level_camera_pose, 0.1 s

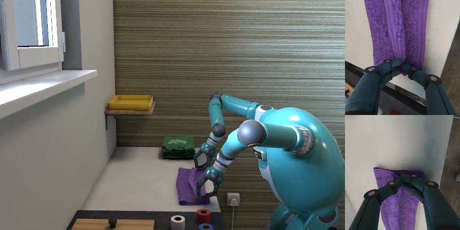R 150 671 1760, -46 89 0, 89 46 0, 0, tips 0 -7 143, 12 4 143, -12 8 145. L 142 671 1397, -46 89 1, 89 46 0, 1, tips 0 8 143, 12 -10 146, -12 -10 146. Base. Camera 702, 0 21 98, 100 -1 0
R537668690454589500589546500000t500500500i500500500m500500500 L535668599454589501589546500001t500500500i500500500m500500500 B500500500

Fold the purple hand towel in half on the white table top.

R537667690455589500589545500013t500489502i500513503m500509501 L535667599455589501589545500014t500510502i500493500m500493500
